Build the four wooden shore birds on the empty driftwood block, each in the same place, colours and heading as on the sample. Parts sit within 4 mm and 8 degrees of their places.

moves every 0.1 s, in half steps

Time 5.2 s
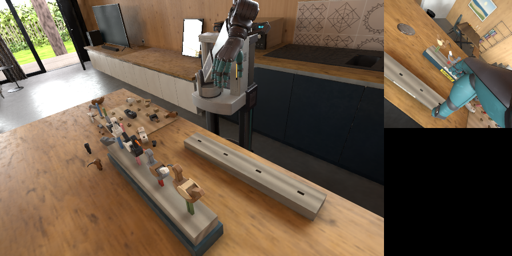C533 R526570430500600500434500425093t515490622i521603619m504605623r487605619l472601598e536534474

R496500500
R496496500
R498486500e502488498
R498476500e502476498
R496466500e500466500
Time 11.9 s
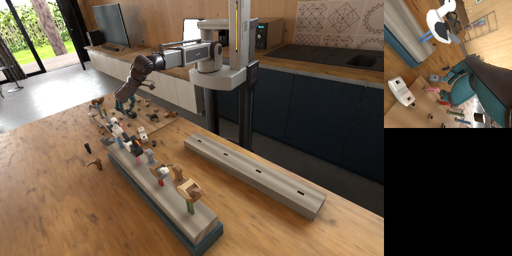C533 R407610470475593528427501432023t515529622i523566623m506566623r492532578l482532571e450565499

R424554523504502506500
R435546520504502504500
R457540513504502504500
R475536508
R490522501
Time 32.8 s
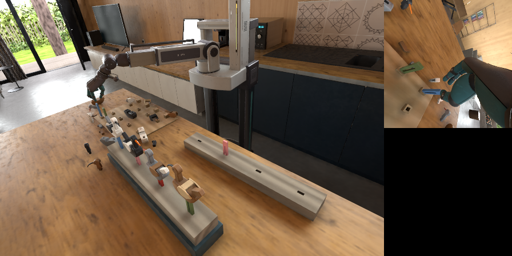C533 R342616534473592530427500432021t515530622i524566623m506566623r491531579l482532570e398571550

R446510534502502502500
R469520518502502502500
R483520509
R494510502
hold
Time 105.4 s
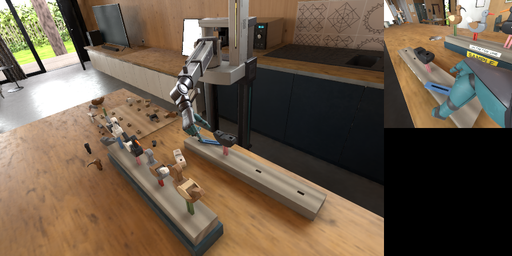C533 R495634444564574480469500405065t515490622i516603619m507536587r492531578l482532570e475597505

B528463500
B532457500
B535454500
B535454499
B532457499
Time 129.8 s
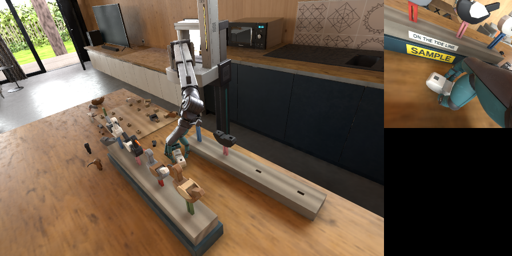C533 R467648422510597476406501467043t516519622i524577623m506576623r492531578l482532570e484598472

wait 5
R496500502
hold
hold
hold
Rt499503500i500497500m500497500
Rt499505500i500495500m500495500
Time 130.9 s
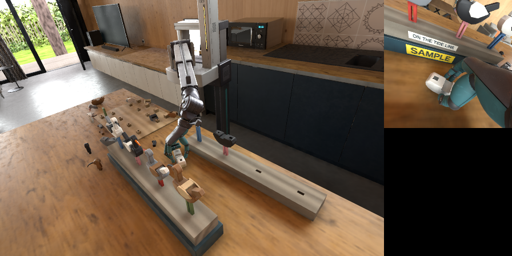C533 R467648422510597476406501467040t515520622i524575623m506575623r492531578l482532570e484598472

Ri500495500
Rt500504500i500495500m500495500
Rt500504500i500495500m500495500
Rt500504500i500495500m500495500
Rt500505500i500495500m500495500
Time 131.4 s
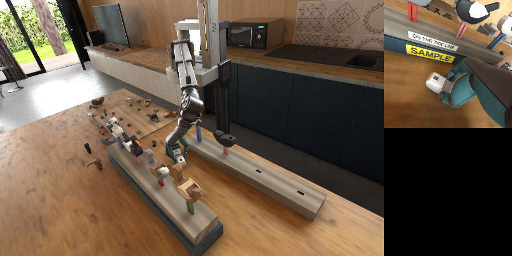C533 R467648422510597476406501467028t515525622i524568623m506568623r492531578l482532570e484598472

Rt500501500i500497500m500499500
Rt501505498m500498499
Rt501510497i499496499m500496498r500499496l501499497
Rt501514496i499494499m500494498l501499496
Rt501512497r500499496l502499496
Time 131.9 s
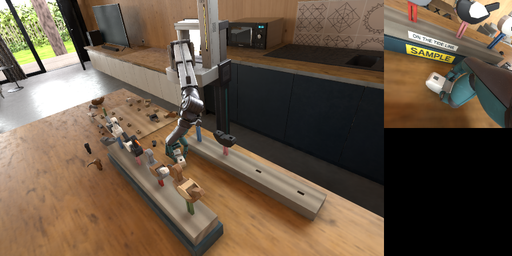C533 R467648422510597476406501467026t515526622i524567623m507567623r492530575l482532567e484598472

Rt501513497i499493499m499493498r500499496l502499496
Rr500499496l501500496
Rr500499496l501499496
Rr500499496l501499496
Rr500499496l501500496
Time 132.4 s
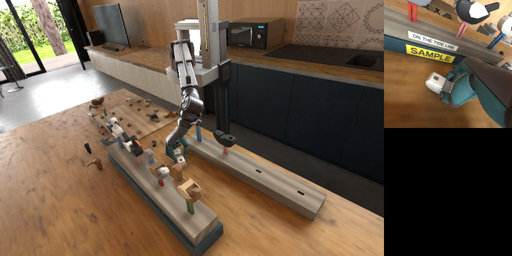C533 R467648422510597476406501467026t515526622i524567623m506567623r492529570l484530560e484598472

R498494500m500494498r500499496
R498484500t501512496r500499496
R498472500r500500496l500500498
R498462502
R498464502t501512497
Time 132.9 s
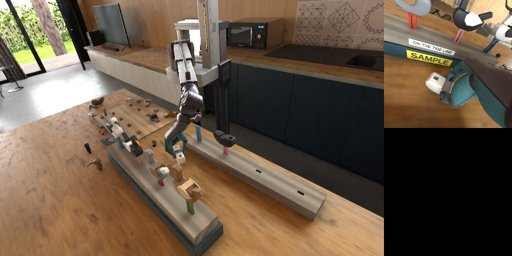C533 R467642422510597476406501467026t515526622i523567623m506567623r492528565l483531557e484593472

Rr500501497
Rt501511497
Ri500494498
hold
R502488506500498500500
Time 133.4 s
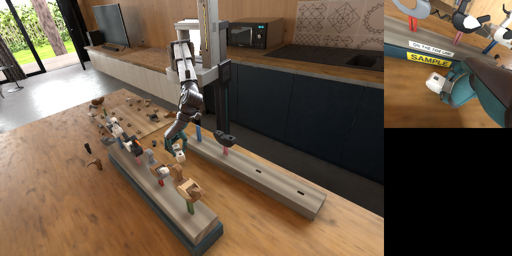C533 R467641422510597476406501467026t515526622i524567623m506567623r492529564l483531556e484591472

R513468517500492500500
R524448530500484500500
R531436540498480500500
R537426545498478500500
R541422547500476500500
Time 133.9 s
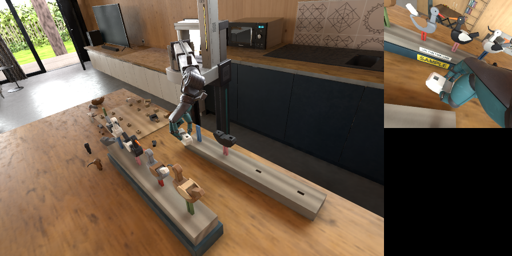C533 R476624432513596477413500451026t515526622i524567623m506567623r492529564l483531556e487579484

R543422549500474500500
R543428551498474500500
R541448551498474498500
R537474545500476498500
R526498532500482498500
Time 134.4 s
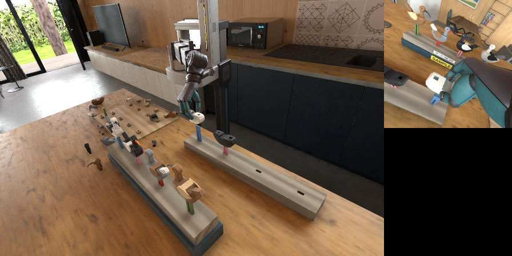C533 R488611445518596479426499432026t515526622i524567623m506567623r492529564l483531556e491566501

R511522515
R500526502
hold
hold
hold
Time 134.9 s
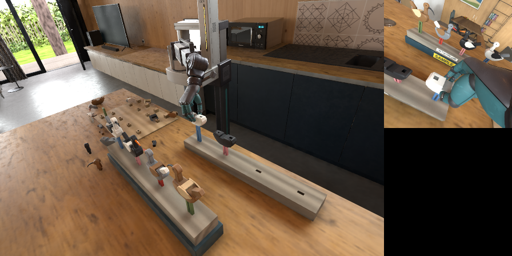C533 R489614446519596480428500431026t515526622i524567623m506567623r492529564l483531556e491569503

R498502502504504502500
R498506502508506505500
R498508500506504504500
R496508498
R496508500
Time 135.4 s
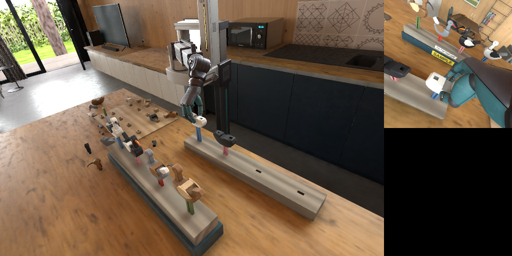C533 R489616446516597483426500433026t515526622i524567623m506567623r492529564l483531556e493570501

R496508500
R498508500
R498506500
R496504500
hold
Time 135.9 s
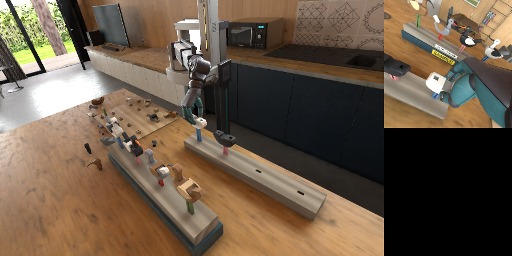C533 R489618446516597483426500433026t515526622i524567623m506567623r492529564l483531556e493572501

hold
R498498500
hold
R498504500
R496508500
R496510500
R496508500
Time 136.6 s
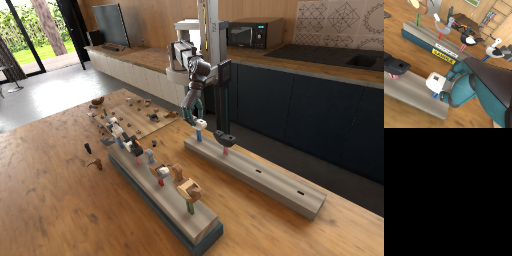C533 R489620446516597483426500433026t515526622i524567623m506567623r492529564l483531556e493573501

R498504500
hold
hold
hold
R496500500t501506499i499497500m500497499r500500499
Rt501500500i500501500m500499500r500500499
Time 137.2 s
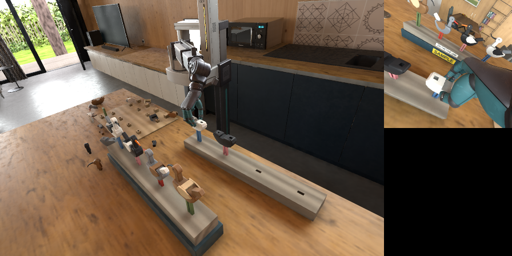C533 R489621446516597483426500433026t515526622i524567623m506567623r492529564l483531556e493574501

Rt500499500m500501500r499500500
Rm500501500r499500500
Rt499499500i500501500m500501500r500500499
Rm500502500r500500499
Rt500495500i500505500m500505500r500500501l500500501
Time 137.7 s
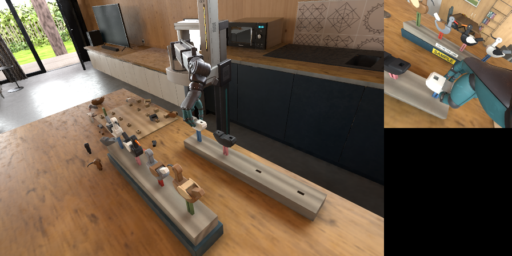C533 R489621446516597483426500433031t515524622i524569623m506569623r492529564l483531556e493574501

Rt500494500i500508500m500508500r500501507l500500505
Ri500506500r499501506l500499507
Rt500498500l499501507
Ri500501500r499501507l500501506
Rr500501507
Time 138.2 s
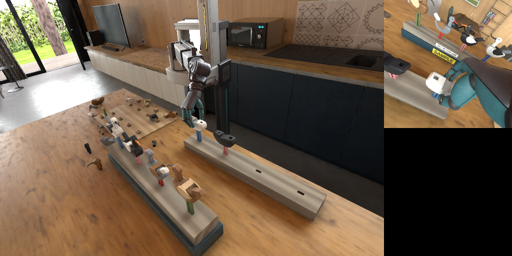C533 R489621446516597483426500433043t515518622i524576623m506577623r491530574l482531565e493574501

R498496500r500501504l500501502
R498488500r500501502l500501505
R496482502
R496478502l500501504
R498472500
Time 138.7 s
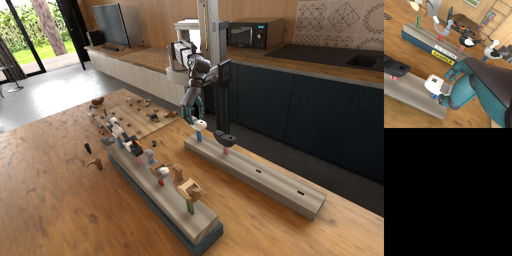C533 R489616446516597483426500433043t515518622i524576623m506577623r491531578l482532570e493571501

R498466498
R496470500
R496484500
hold
hold
hold
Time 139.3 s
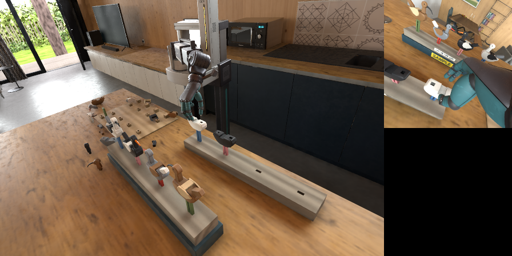C533 R489612446516597483426500433043t515518622i524576623m506577623r491531578l482532570e493566501

R482488507502502502500t500504500i499497500m500496500
R461478515506502504500t500508500i499494500m500492500
R436482526509500509500t500505500i500491500m500494500
R420494533513500511500t500505500i500496500m500494500
R409504538515500511500t500504500i500496500m500496500
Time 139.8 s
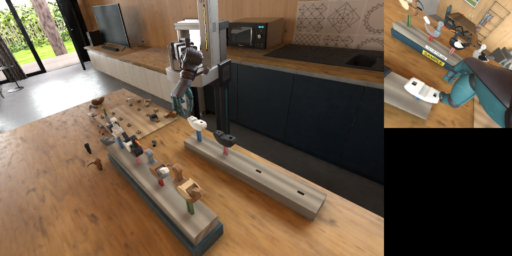C533 R476609452510599489425500434029t515525622i524568623m506569623r491531578l482532570e485563503

R405510538515500513500t500504500
R405512540517500515500t501504499i500497500m500497499r500500499l501500500
R405514538517500515500t500501500i500499500m500499500l500500501
R403514538515500515500t500501500
R405514540515502513500
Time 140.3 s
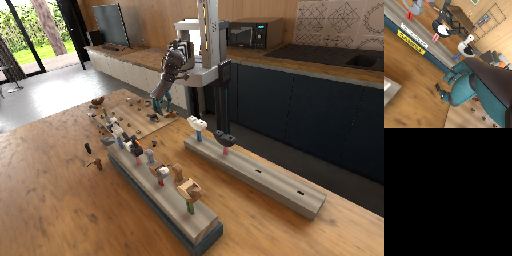C533 R450612463498600504425501433022t515529622i524566623m506566623r491532578l482532570e469565507

R407514540515502513500
R405514538515500515500
R407514538515500515500
R405514540517500515500
R405514540517500515500
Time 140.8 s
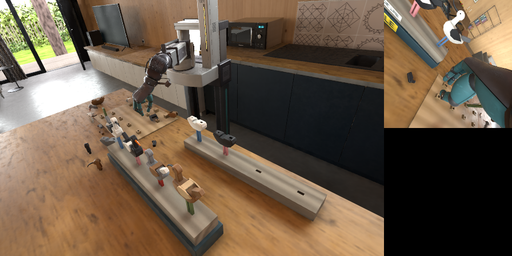C533 R425616475485597518425501434022t515529622i524566623m506566623r491532578l482532571e453569511

R407514538515500513500
R405514538515502513500
R405514538515502515500
R407516540515500515500
R409514538515500515500
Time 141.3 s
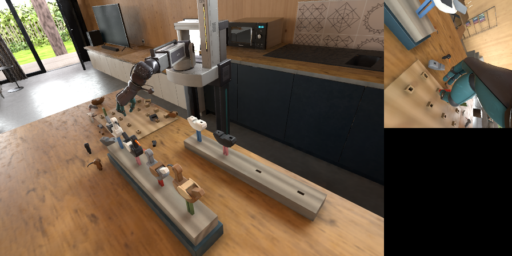C533 R399620486473591532425501434022t515529622i524566623m506566623r491532578l482532571e437574515

R407514538515500515500
R409514538515500513500
R420514533511500511500
R432514528509500511500
R457518517507500509500
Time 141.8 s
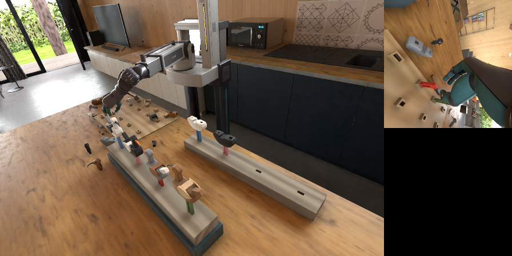C533 R376623496464583543425501434022t515529622i524566623m506566623r491532578l482532571e422580518

R475522508
R490516503502500502500
R496506502
hold
hold
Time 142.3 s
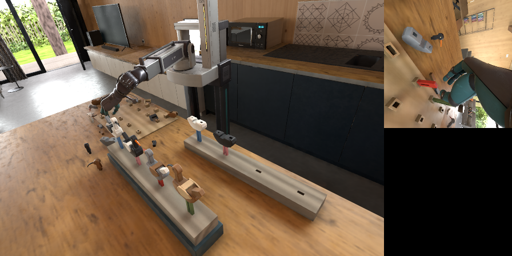C533 R373627497462581545424501434022t515529622i524566623m506566623r491532578l482532571e420583519

R500520500498498500500
R500538498
R498536498
R498528500500498498500
R498522500
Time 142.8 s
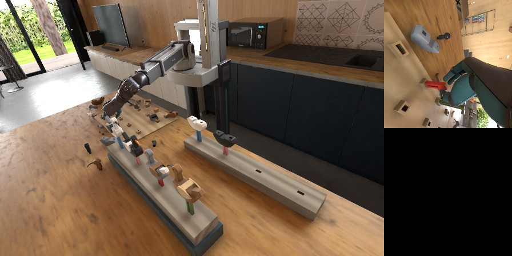C533 R373634497462581544425501433022t515529622i524566623m506566623r491532578l482532571e420589519

R498518500
R498512500
hold
R498500502
hold
Rt500502500i500499500m500498500
Rt500505500i500496500m500494500
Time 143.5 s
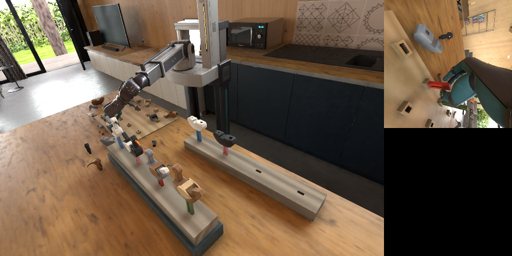C533 R373636497462581544426501433020t515530622i524565623m506565623r491532578l482532571e420591519

Rt500505500i500496500
Rt500505500i500495500m500494500
Rt500504500i500495499m500494500
Rt500504500i500495499m500494500
Rt500502500i500496499
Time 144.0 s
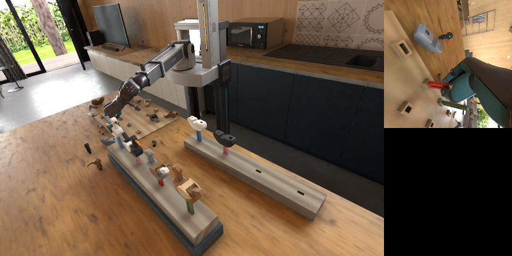C533 R373636497462581544426501433007t515536622i524558622m506557624r491532578l482532571e420591519

Rt500500499i500497499m500500499
Rt500500499i500496499
Rt500507498i499500500m500496498l501500500
Rt501512497i499499500m499493498r500499496l501500497
Rt502515495i499496499m499491497l502499496
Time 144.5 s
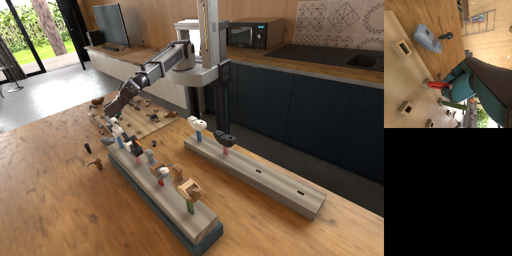C533 R373636497462581544426501433006t515536622i523557622m506556623r491531577l482532570e420591519

Rr500499496
R498498500t501512496r500499496l502499496
R498492500t501510496i499497499m500493497r500499496l501499496
R498484500r500499496l501499496
R498478502t501509497i500498499r500499496l501500496
R498476500t501508497m499494497r500499496
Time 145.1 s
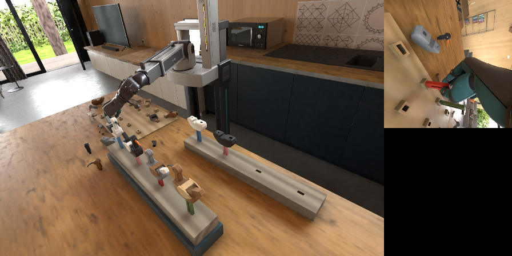C533 R373633497462581544426501433005t515536622i523557622m507556623r492529571l483530562e420589519

R500466498r500499496
R506456494m500495498r500500496l500501499
R525448482l500501500
R546442469t500508497
R557440462t500507498i499499500l501500502
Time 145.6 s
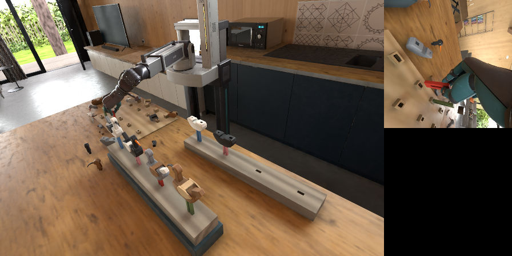C533 R379621493462582543426501433005t515536622i524557622m507556623r492529567l483531559e425578516

R557442462
R548452465r500500499
R536464474500498500500m499495498
R519480485
hold
